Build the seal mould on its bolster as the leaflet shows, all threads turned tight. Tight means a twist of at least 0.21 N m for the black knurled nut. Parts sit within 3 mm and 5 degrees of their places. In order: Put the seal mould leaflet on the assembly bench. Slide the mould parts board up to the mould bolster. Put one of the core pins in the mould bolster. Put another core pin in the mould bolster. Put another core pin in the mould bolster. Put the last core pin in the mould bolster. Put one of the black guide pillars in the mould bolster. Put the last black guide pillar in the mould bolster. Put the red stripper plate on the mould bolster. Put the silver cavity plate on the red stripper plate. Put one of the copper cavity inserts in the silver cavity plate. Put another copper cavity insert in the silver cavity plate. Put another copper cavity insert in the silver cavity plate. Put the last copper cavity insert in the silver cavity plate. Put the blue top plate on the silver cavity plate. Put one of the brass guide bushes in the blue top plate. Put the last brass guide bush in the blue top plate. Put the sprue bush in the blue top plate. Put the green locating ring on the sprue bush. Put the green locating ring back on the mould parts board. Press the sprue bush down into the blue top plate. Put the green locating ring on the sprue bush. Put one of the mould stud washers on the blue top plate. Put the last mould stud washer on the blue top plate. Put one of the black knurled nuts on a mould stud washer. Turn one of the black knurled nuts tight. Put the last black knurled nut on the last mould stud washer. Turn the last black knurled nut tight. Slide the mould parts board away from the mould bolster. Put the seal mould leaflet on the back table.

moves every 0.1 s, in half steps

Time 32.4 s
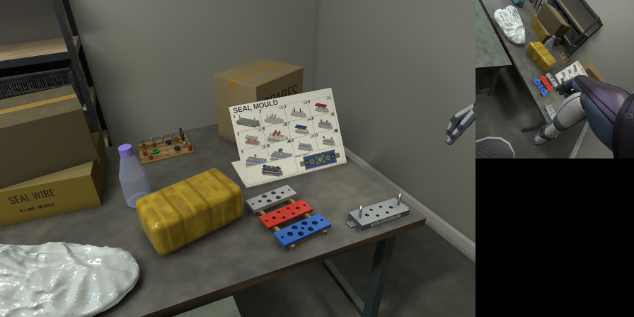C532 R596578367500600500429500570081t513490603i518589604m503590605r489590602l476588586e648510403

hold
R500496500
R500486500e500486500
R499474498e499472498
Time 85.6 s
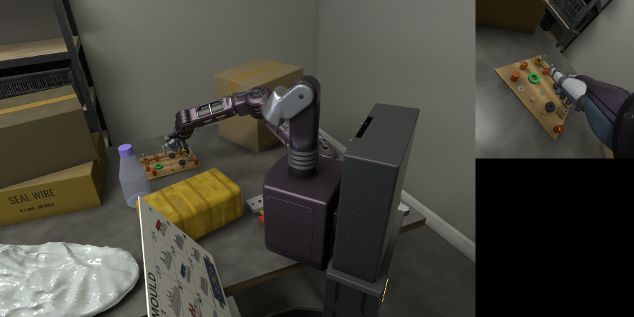C532 R430667530500600500444500583000t554580567i519568588m504571593r489566589l473557576e510610508

hold
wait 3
Rt506492505i500502505m500501501
Rt510469520i500509513m500505505r500491497l501497499
Rt496443534i500516516m501510509r501479489l503490496
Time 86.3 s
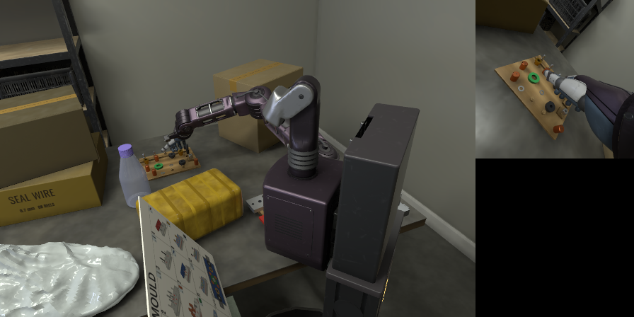C532 R430667530500600500444500583000t560571574i519572595m504572595r489564588l473557576e510610508

Rt464426532i501517510m501515510r502471474l506480486
Rt453441519m501513507r503478472l507480479
Rt464461503r502490480l508487480
Ri500501500m500503500r501497491l505495489
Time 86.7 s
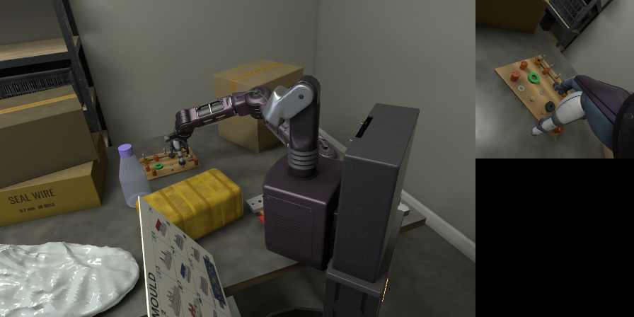C532 R430667530500600500444500583081t519494605i520589604m505589606r492534558l481533554e510610508

Rt492492498r500499496l502499495
Rt495500500i500498501m500497500l501500497
R502500505500504500500m500497500l500500498
R507500515500506500500t498505501i500496501m500495500
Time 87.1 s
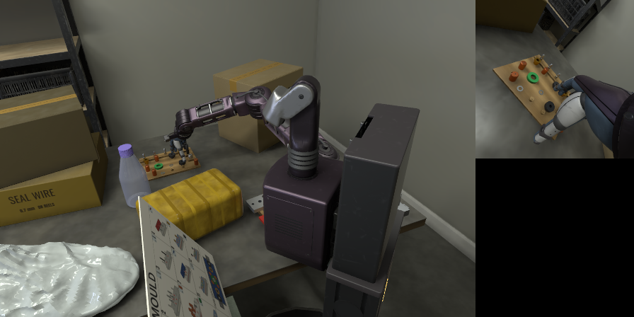C532 R430668531500600500445500584081t513492604i520587605m505587605r492534555l482533550e510610508

R508502518500508500500t499507502m500497500
R508502518500508500500t500521503i499489502m500489500r500500498l500500498
R508502518500506500500t500504501i500498500m500497500r500501500l501500500
R508502518501506502500t501516501i499493501m500492500r500501499l500500499
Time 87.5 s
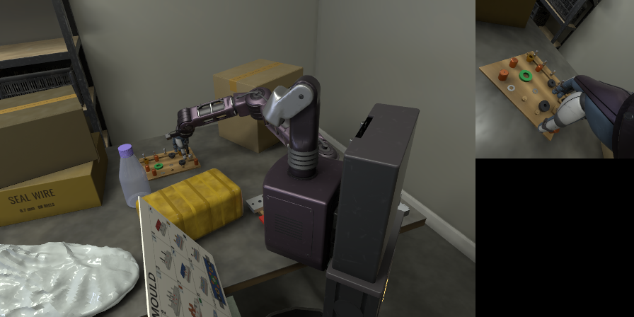C532 R432668535500600500449500586063t513504607i520580606m505579605r492534555l482533549e511611508

R508502518501508502500t500493498i500501499m500499500r500500501l500500501
R508504518502508499500t500494498i500500499m500496500
R507504516502506499500t499492498i501501499
R507502516500506500500t500499499i501498499m500496500
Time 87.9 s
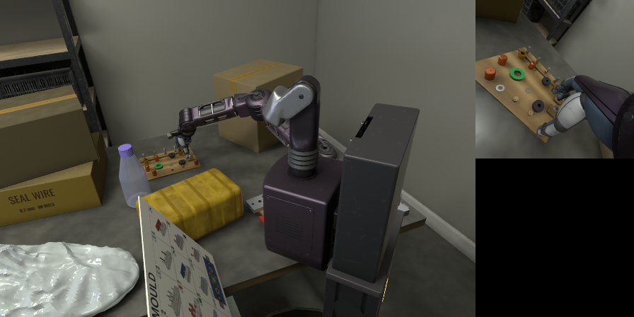C532 R434669540500600500454500589064t513500605i520579606m505575605r492534555l482533550e511612509

R508500518500508500500t500502500i500497500
R508502518500508500500t500509500i500496500m500495500
R508502518500506500500t500503500i500495500
R508504518500506500500t500507500i500491500m500495500
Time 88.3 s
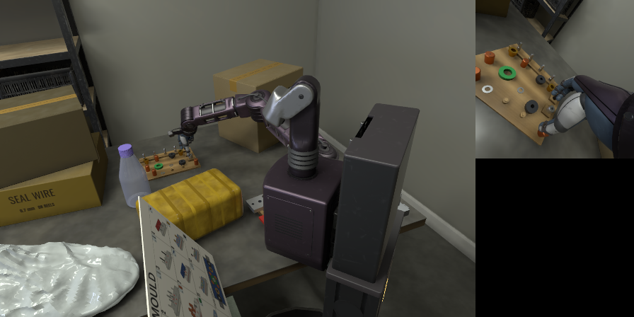C532 R435670544500600500458500591053t513506605i520573605m505570605r492534555l482533550e511613509

R507504516500508500500t500502500i500496500m500496500
R507506515502508499500t500508500i500495500m500495500
R505512515t500502500i500495500m500496500
R503518516t500507500m500495500
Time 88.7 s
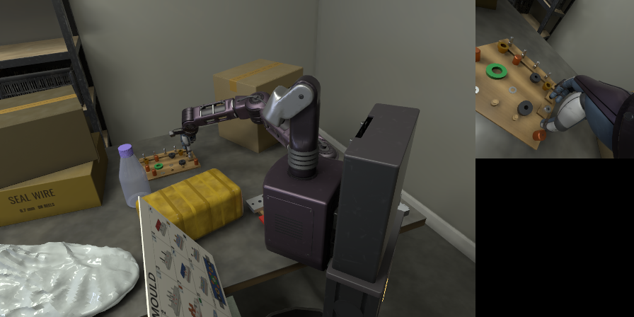C532 R436672548500600500462500593041t513511605i520566606m505565605r492534555l482533550e510615509

R503522516t500503500i500495500m500496500
R503520512t500503500i500496500e497508499
R502512505t500504499m500498499
Rt501520495i499490498m500490497r500500499l500500499
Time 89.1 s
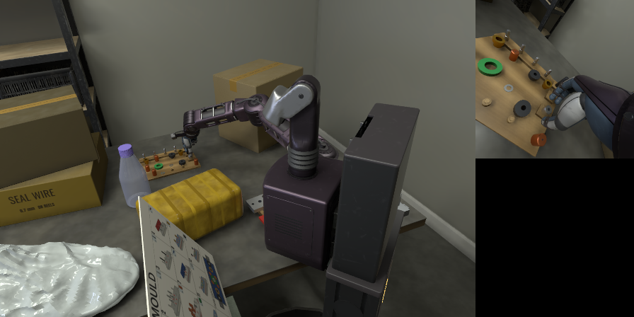C532 R437676550500600500462500593032t513517605i520561605m505561605r492534555l482533550e510617509

Rt500508498i500496499m500496499r500501500l501500500
Rt500497501i500502500m501502501r500500501
Rr500500501l500500501
R500498500
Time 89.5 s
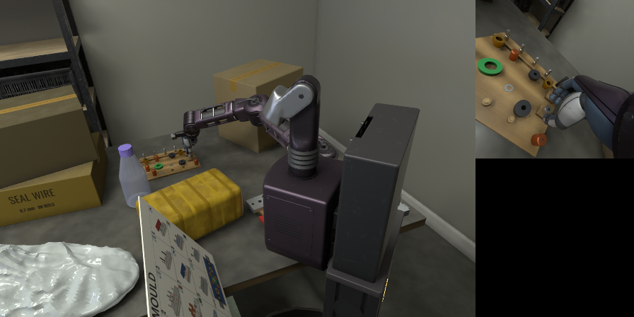C532 R437676550500600500462500593027t513520604i520560605m505560605r492534556l482533550e510617509

hold
Rt500499500
hold
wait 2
R499512498
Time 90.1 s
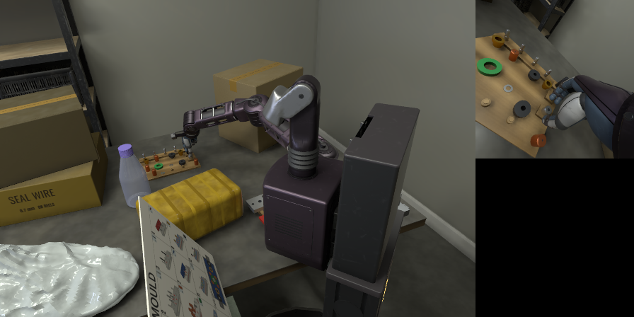C532 R437676550500600500462500593031t513518605i520561605m506561605r492534556l482533550e509617509

R498524501
R499528503
R498526501
R499520498499500503500
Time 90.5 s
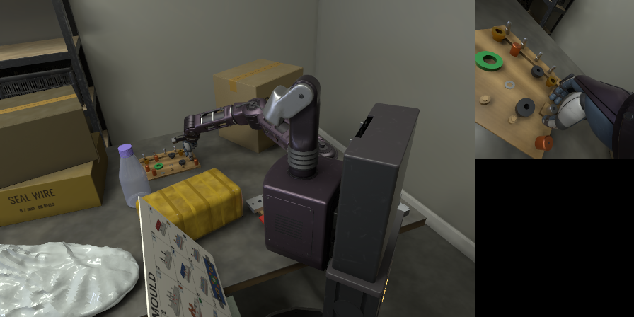C532 R436682551501600500462500593031t513518605i520561605m506561605r492534556l482533550e508621509

R501514497
R501510497m500501500
hold
hold
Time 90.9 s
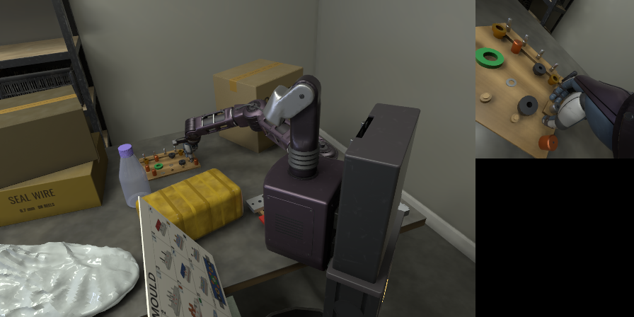C532 R436683551499600500462500593030t513518605i520561605m505560605r492534556l482533550e508622509

Rt500506500i500496500m500496501
hold
Rt500506500i500496500m500496500
Rt500506499i500496500m500497499
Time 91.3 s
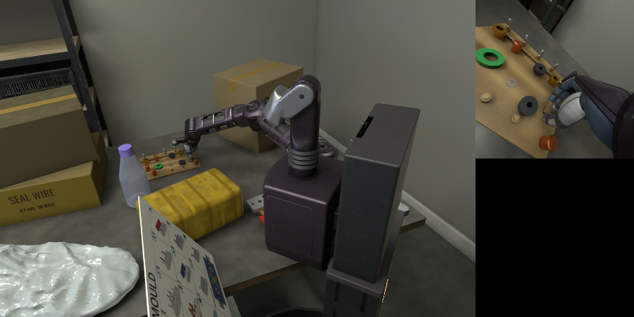C532 R436683551499600500462500593024t512520605i520557605m505557606r492534556l482533550e508622509

Rt500501499i500496500m500499499
Rt501510497i500497499m500496498
Rt503527490i499489496m500488495r500500498l501500498
Rt505541480i497481493m499481491
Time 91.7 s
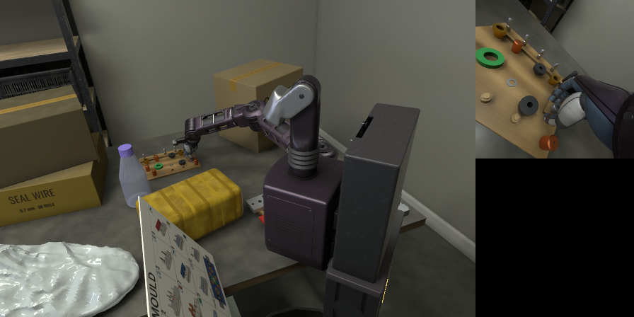C532 R436684551499600500462500593021t513522604i520556605m505556605r492534555l482533549e508622509

Rt506543475i497479491m499479489r500500497
Rt506542476l501500498
Ri498479491m500479489r500500498
R502500499502500499500r500500498l500500498
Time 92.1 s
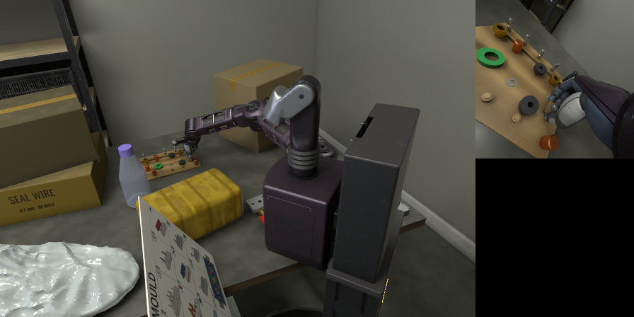C532 R436684551499600500462500593020t512523604i520555605m504555605r492534552l483533547e508622509

Rr500500498l500500498
hold
R500502496500500500500m494479490r500500498l500500498
R505502491500504500500
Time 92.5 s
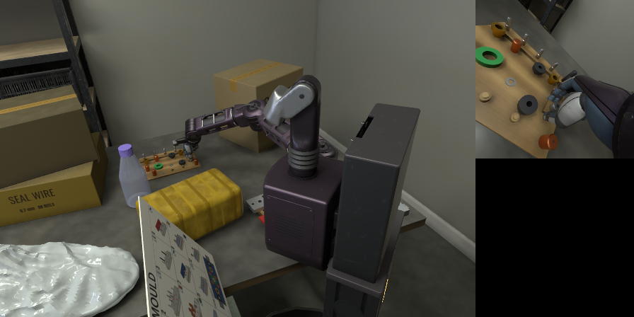C532 R437684551499600500463499593019t514523604i522555605m508556605r492534550l482533545e509622509

R511502486499508498500
R518502481499510498500i495478491m497478489r500501498l500501499
R521502479500510500500
R521502479500510500500
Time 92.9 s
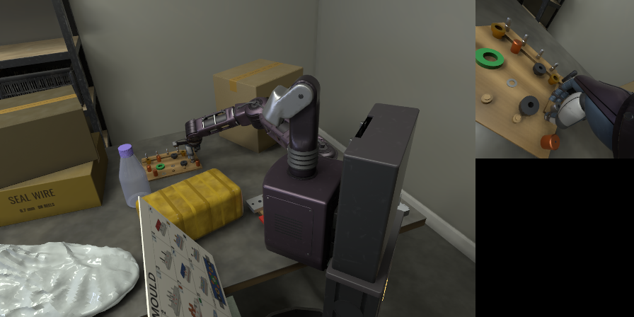C532 R439684548499600500469499595020t512524604i519556605m505556605r492534548l482534544e510620510

R520502482499512498500
R520502482499512498500
R520502482499512498500r499501499l500501499e511504506
R520502482499512498500
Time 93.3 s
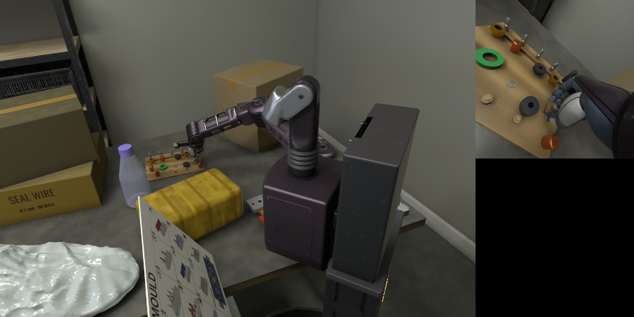C532 R442684545499600500477499597020t511524604i518556605m505556605r492535547l482534543e513619511

R517502484499512498500
R516502486499510498500
R513502490
R508502494500504500500
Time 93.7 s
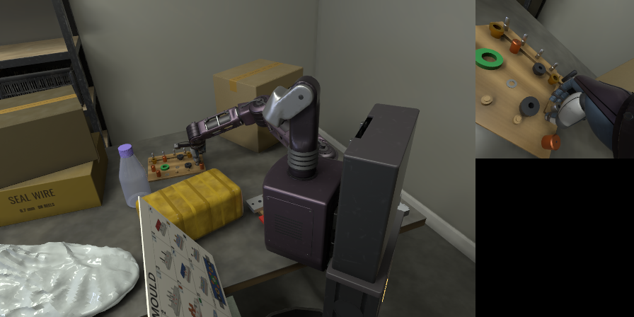C532 R444684543500600500482499598020t511524604i518556605m505556605r491535547l482535543e514619511

hold
R505502496
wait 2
B499500499
B493503494
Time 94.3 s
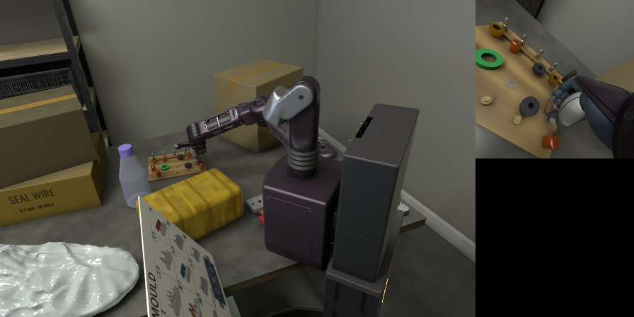C532 R445684543499600501482499598020t511524604i518556605m505556605r491535547l482535543e514619511

B481509483
R511502495499502498500 B467516471
B456522461
B450526456
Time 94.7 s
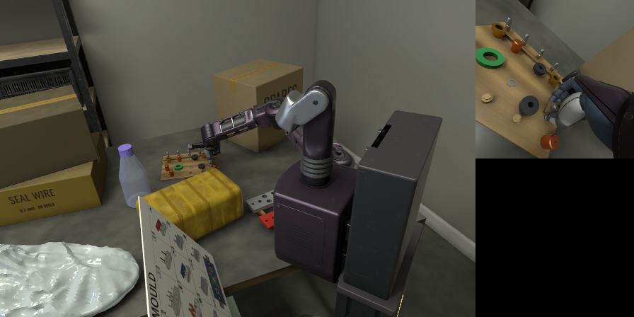C532 R464684538499600500490500599020t512524604i518556605m505556605r491535547l482535543e531619501

B447527453
B449526455
B454523458
B464518467
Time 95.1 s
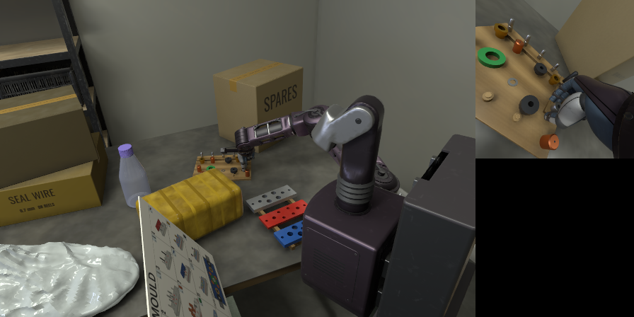C532 R493684526499600500502500600020t512524604i518556605m505556605r491535547l482535543e557619480

B475513477
B488506489
hold
hold
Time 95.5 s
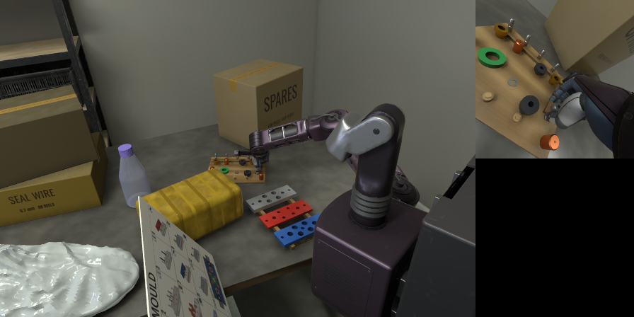C532 R506684520500600500508500600020t512523604i518555605m504555605r491535547l482535543e565619473

hold
hold
R506500501500496500500
R514500504500492500500
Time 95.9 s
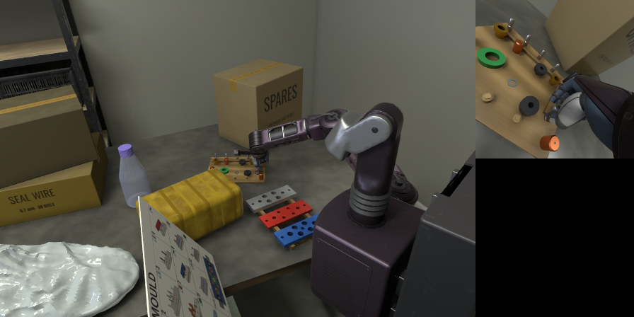C532 R506684520500600500507500600020t512523604i518555605m504555605r491535547l482535543e566619473

R522500508500490500500
R526500510500488500500
R529500510500488500500
R529500510500488500500
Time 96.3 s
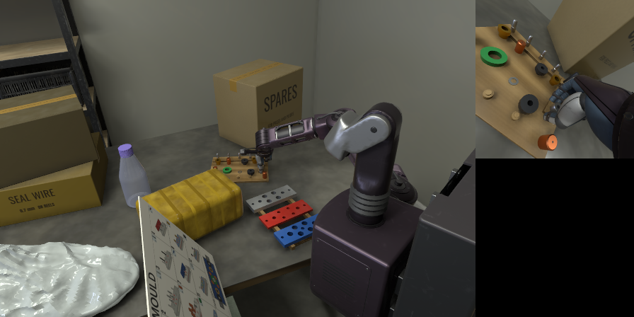C532 R509684522499600500500500600019t513523604i518555605m504555605r491535547l482535543e571619474

R528500509502490499500
R526500507502490499500
R523500507499490498500
R518500506499492498500
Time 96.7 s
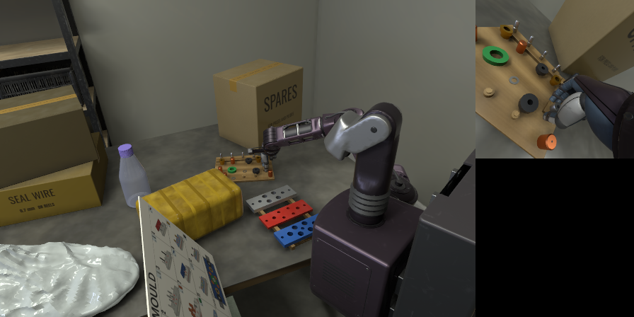C532 R515684524500600500491500600019t514523604i518555605m504555605r491535547l482535543e577619474

hold
R506500501
Rt503542476r500501500
hold
R504500499
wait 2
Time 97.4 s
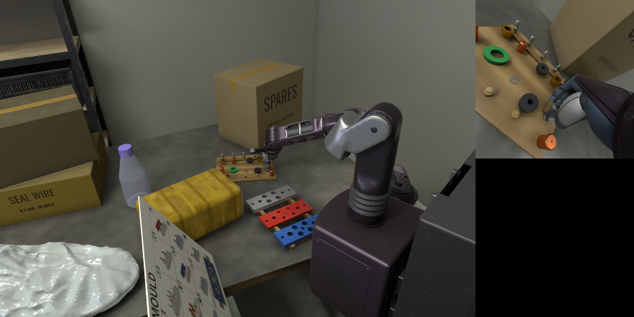C532 R516684524500600500489500599019t514523604i518555605m504554605r491536547l482535543e578619474

B498500495
B490500483
Rt502541477 B480501465
B471502450
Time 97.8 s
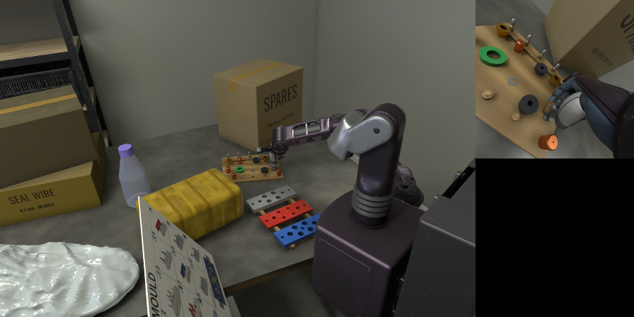C532 R526684524500600500494500600020t512523604i518555605m505555605r491536547l482535543e587619470

B465503440
B462504436
B465504440
B470503448
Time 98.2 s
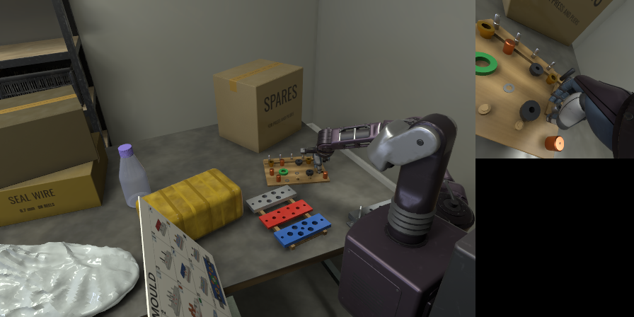C532 R568684514500600500513500599019t507524603i518555605m505556605r491536547l482535543e616619450

Rt510540478m499477488 B479501463
B489500480
Rt511538477i498482492m498477488
hold
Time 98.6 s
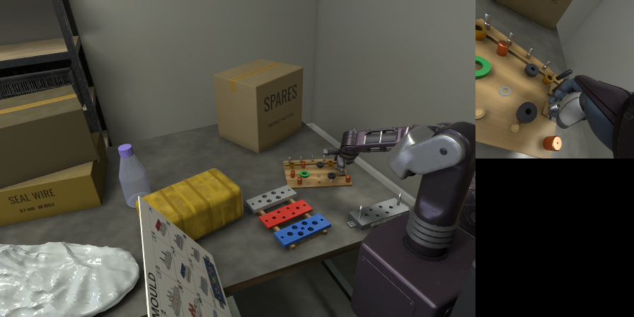C532 R583682508500600501520499598012t508528603i517551604m508554605r491536547l482535543e627619442

hold
hold
R500500500500500500500
hold
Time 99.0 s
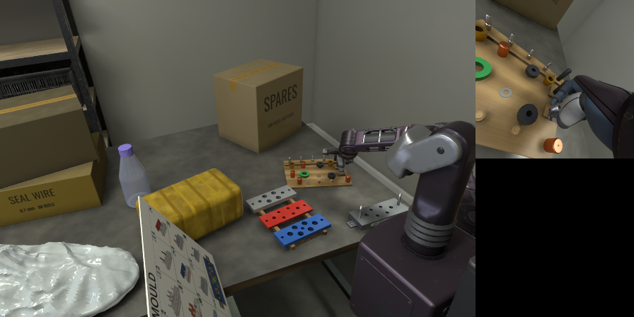C532 R582682509500600500519500598012t506527603i515550603m506553605r491536547l482535543e627619442

hold
R498498499
R498494499
R500492500
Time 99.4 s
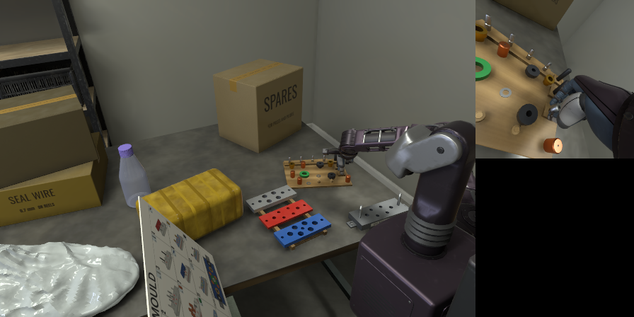C532 R582682509500600500519500598012t507527603i515550604m506553605r491536547l482535543e627619442

R501490498
R499490497t510536481i502485494m498482491l500500501
Rt508518493i503495498m499493496r500500501l501498502
Rt506497500i504508501m500504499r500499504l501499504
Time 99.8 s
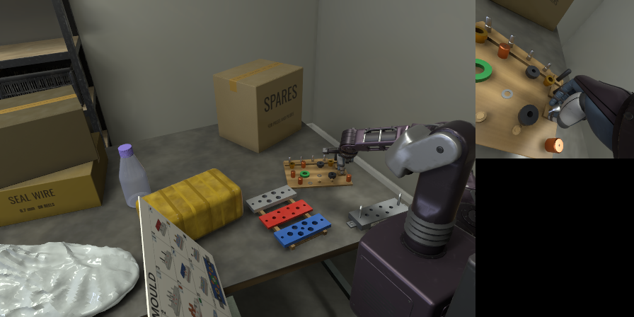C532 R582682509500600500519500598008t507529603i517544602m502555606r491536547l482534544e627619442

Rt506487502i503517504m503506500r500498507l500499506
Rt501479504m501511502l500499505
Rt500488502m501506501
Rt500497500r500500502
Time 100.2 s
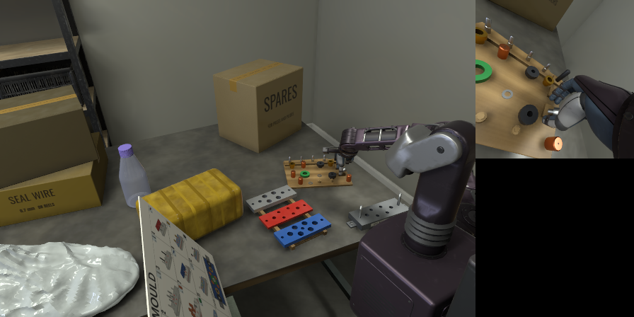C532 R583681509500600500520500598031t513518605i519560606m505561606r491534554l482533549e627618442

hold
hold
hold
hold
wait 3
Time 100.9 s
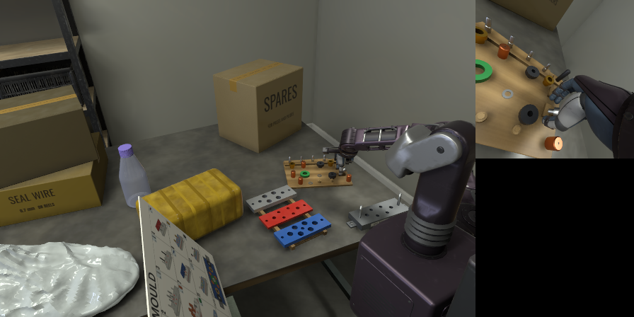C532 R583681509500600500520500598032t513517604i519561606m506562605r491534555l482532550e627618442

hold
R502498497502500508500m500499500
R505496496503498517500
R509496497505496525500
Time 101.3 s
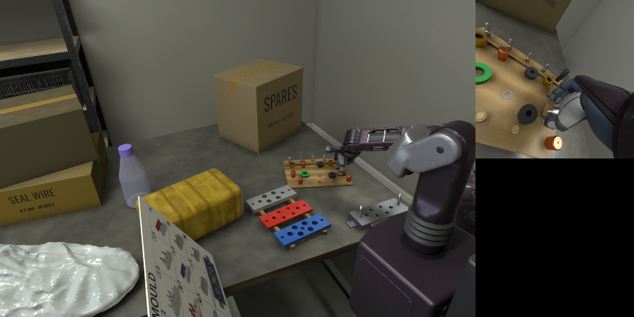C532 R583681509492600502519500598032t513517604i519561606m506561605r491534555l482532550e630619441

R509498497505496529500t500501500i500499500
R511498498505496532500
R511498498505496532500m500499500
R512498496505496532500t500501500
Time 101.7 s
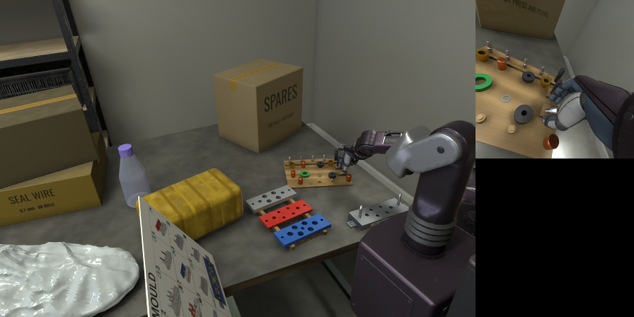C532 R585681509470595504516500599030t513518604i519560606m506561605r491534555l482532550e639622437

R511500495505496532500i500499500
R509500497505496532500
R509500497505496532500
R509498497505496532500t500501500m500499500
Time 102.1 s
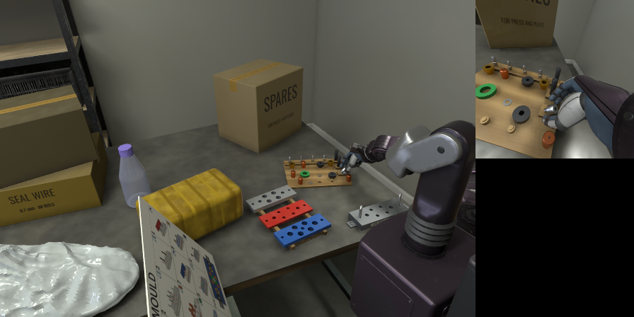C532 R586681508449586506513500599029t513518604i519559606m506560605r491534555l482532550e647626432

R509500497505496529500
R509500497503498524500
R504500498502498518500
R502500497
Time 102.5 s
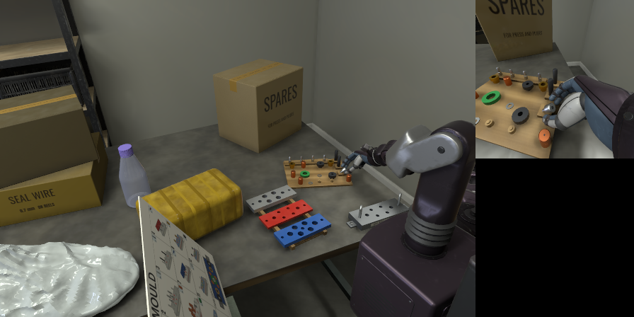C532 R587681508436576507511500599028t513519604i519559606m506559605r491534555l482532550e651629429

hold
hold
R498498499t500504500i500494500m500495500
hold
Rt500504500i500493499m500495500
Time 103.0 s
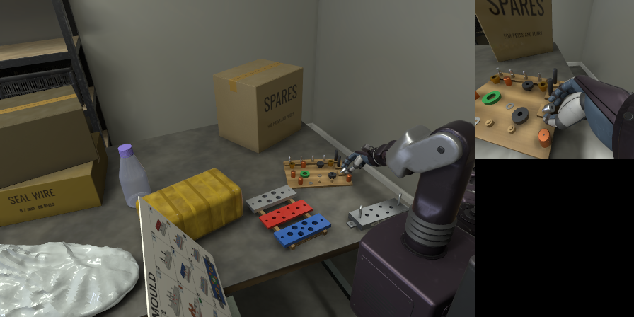C532 R588681508436576507511500599021t513522604i519555606m506556605r491534555l482532550e651629429

Rt500504500i500493499m500495500
Rm500495500
Rt500504500i500497500m500495500
Rt500499500i500501500m500495500
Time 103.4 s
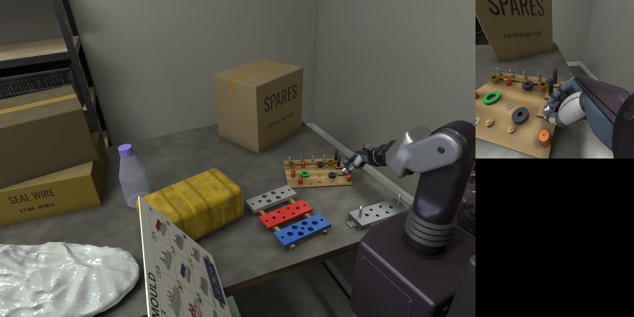C532 R588681508436576507511500599014t513524605i520550605m506550605r491534555l482532550e651629429

Rm500494500
Rt500507498i499496499m500497498
Rt501515496i499493498m499497497r500500497l501501498
Rt501511498i500495499m499500499
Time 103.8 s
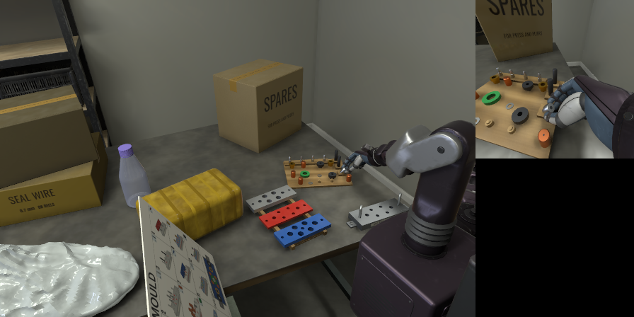C532 R588681508436576507511500599011t512525604i520550605m505547605r491534555l482533549e651629429

Rt501510497i499494498m500498499
Rt502510497i499492497m500497499r500500498l500500498
Rt502511497i498491497r500500498
Rr500500498l500500498
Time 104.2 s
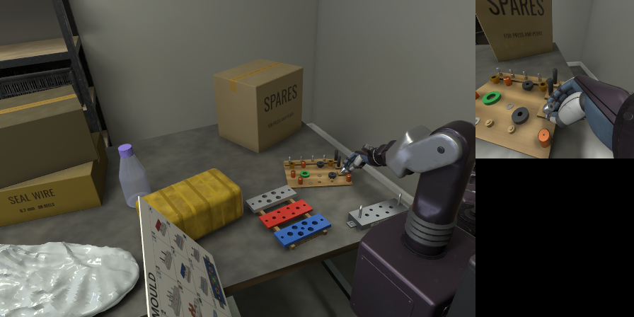C532 R588681508436576507511500599010t512527604i521551606m505547604r492534552l482533547e651629429

Rt503511497r500500498l500500498
R499494497r500500498
R499490497502500497500
R499488497501498491500m500498499r500501498l500501498
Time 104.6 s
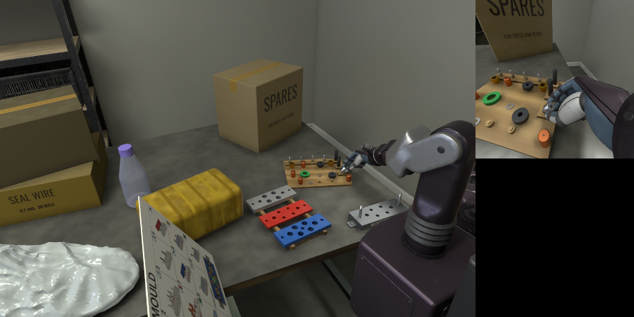C532 R588680508436577507511500599010t512527604i520551606m505547604r492534549l482533545e651628429

R498490499499498487500
R497492498499498483500e491486506
R496492499500498481500e491486506
R496492499500496481500i498490497r500501499l500501499e491488506
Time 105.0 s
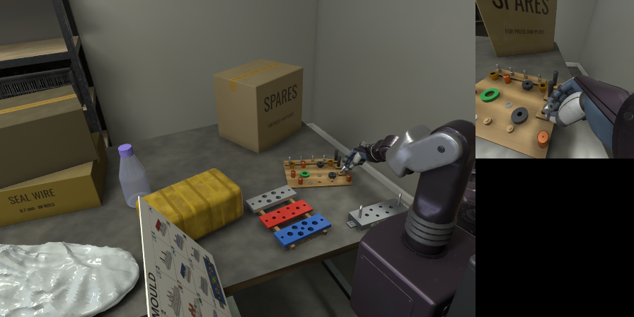C532 R588678508445583506509499600010t512527604i520551606m505547604r492535548l482534543e650626430

R497494501500496481500e488486507
R496494499500496478500
R494492498499498476500
R491492499500496471500
